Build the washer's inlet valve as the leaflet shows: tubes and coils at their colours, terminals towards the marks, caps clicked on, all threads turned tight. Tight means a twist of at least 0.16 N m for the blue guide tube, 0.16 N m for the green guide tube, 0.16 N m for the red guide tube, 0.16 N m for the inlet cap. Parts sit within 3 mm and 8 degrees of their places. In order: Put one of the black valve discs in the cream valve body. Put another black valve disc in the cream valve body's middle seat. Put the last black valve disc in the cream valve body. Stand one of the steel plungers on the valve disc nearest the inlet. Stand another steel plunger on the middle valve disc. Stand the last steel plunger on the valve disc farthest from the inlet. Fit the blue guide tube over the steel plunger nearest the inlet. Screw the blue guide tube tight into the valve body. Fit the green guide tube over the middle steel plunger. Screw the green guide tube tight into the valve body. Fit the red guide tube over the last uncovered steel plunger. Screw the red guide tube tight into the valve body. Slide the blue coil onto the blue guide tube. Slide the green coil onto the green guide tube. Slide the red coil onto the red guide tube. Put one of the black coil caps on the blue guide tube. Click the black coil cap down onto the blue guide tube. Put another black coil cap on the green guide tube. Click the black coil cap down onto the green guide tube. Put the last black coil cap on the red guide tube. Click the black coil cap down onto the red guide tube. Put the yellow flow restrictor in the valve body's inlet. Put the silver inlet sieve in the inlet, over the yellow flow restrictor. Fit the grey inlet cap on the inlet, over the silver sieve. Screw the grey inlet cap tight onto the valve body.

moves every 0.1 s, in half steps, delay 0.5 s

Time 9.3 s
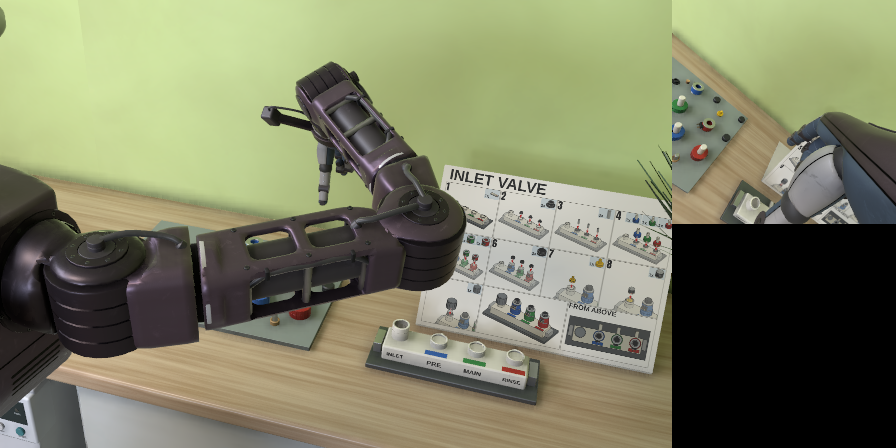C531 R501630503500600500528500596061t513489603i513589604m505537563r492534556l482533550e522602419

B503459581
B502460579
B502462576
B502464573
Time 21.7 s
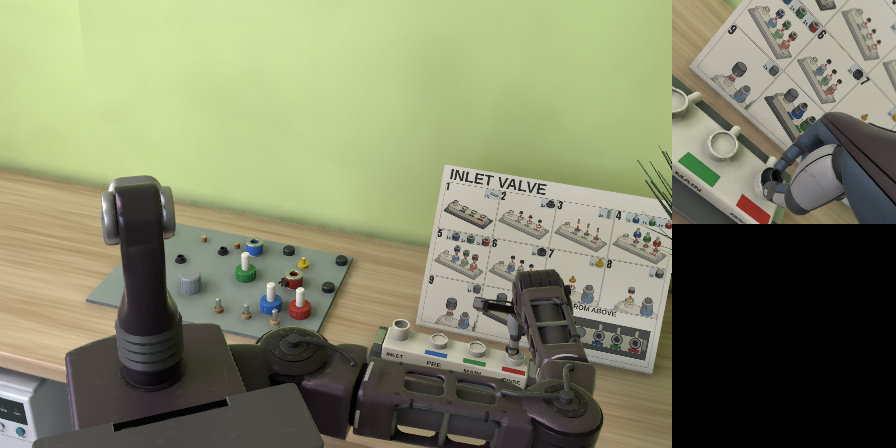C531 R580701500500600501526499596005t514526604i513551606m505537558r492534551l482533546e567658410

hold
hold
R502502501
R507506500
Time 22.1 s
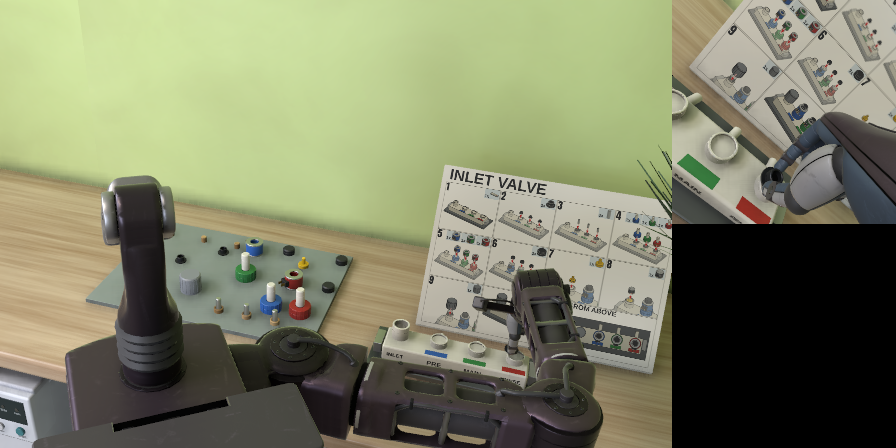C531 R580701500500600501526499596005t514526604i513550605m505537558r492534551l482533546e567658411

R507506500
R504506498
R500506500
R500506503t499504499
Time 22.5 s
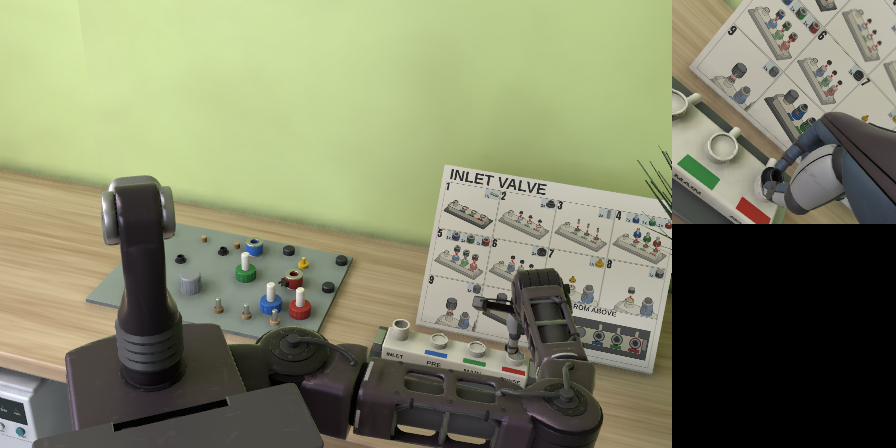C531 R580701500500600501526499596005t514526604i513551605m505537558r492534551l482533546e567658411

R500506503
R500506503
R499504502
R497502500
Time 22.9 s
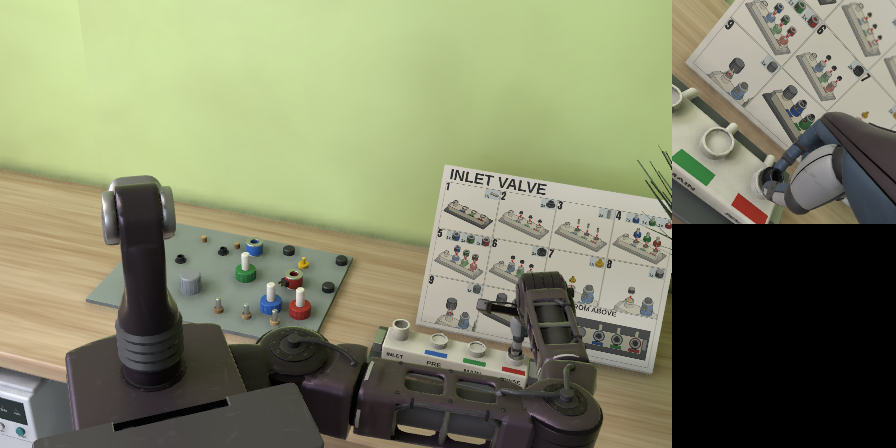C531 R582702500500600501526500596005t514527604i513551605m505537558r492534551l482533546e567658411

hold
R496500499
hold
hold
